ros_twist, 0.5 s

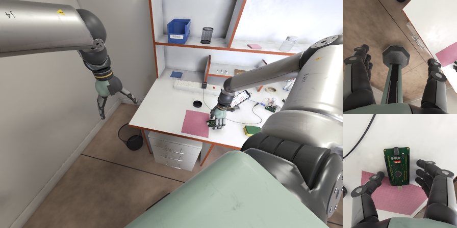R 384 -557 21, 1 -1 -100, -93 37 -1, 73, tips 0 -46 145, 23 45 147, 0 45 147, -23 45 147. L 559 -36 292, 0 0 -100, 0 -100 0, 126, tips 0 76 145, 23 -74 147, 0 -74 147, -23 -74 147. Base. Camera 122 -44 650, 57 -35 -74, -52 -85 0

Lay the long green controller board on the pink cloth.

right_twist: {linear: {x: -0.002, y: 0.002, z: -0.004}, angular: {x: 0.00, y: 0.00, z: 0.00}}
right_gripper: {position: 0.073}
right_thumb: {thumb_x: 0.000, thumb_y: 0.000, thumb_z: 0.000}
right_index: {index_x: 0.000, index_y: 0.000, index_z: 0.000}
right_middle: {middle_x: 0.000, middle_y: 0.000, middle_z: 0.000}
right_ring: {ring_x: 0.000, ring_y: 0.000, ring_z: 0.000}
left_twist: {linear: {x: 0.000, y: 0.000, z: 0.000}, angular: {x: 0.00, y: 0.00, z: 0.00}}
left_gripper: {position: 0.126}
left_thumb: {thumb_x: 0.000, thumb_y: 0.000, thumb_z: 0.000}
left_index: {index_x: 0.000, index_y: 0.000, index_z: 0.000}
left_middle: {middle_x: 0.000, middle_y: 0.000, middle_z: 0.000}
left_ring: {ring_x: 0.000, ring_y: 0.000, ring_z: 0.000}
cmd_vel: {linear: {x: 0.000, y: 0.000}, angular: {z: 0.000}}
